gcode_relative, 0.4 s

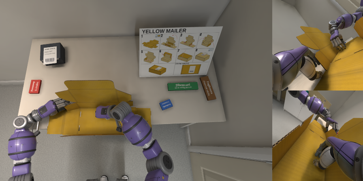R 522 -27 816, 7 0 -100, 11 99 1, 12, tips 17 35 123, 21 61 124, 4 64 125, -12 66 122. L 580 191 828, 40 -61 -69, -37 58 -73, 23, tips 15 -28 124, 21 -65 125, 4 -65 125, -13 -66 122. Base. Camera 369 -189 1721, 32 -1 -95, 0 -100 1

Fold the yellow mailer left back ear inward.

T1 G91 G1 X0.0 Y0.0 Z0.0 A0.0 B0.0 C0.0 S20.2
T2 G91 G1 X-43.2 Y-49.3 Z13.6 A4.3 B3.1 C7.9 S22.4
T2 M100 (thumb) -0.8 -2.5 0.1
